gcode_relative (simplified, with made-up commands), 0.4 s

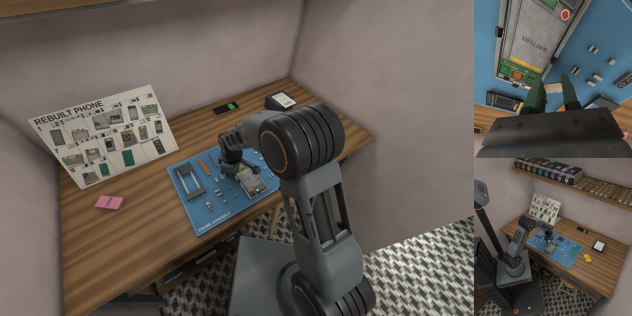R 414 266 60, 0 0 -100, -99 17 0, 29. Base. Head 10 53. Camera 13 179 696, 60 10 -80, 17 -99 0

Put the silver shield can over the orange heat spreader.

G91 G1 X42.6 Y-23.9 Z-6.0 A0.0 B0.0 C-29.9 S23.5
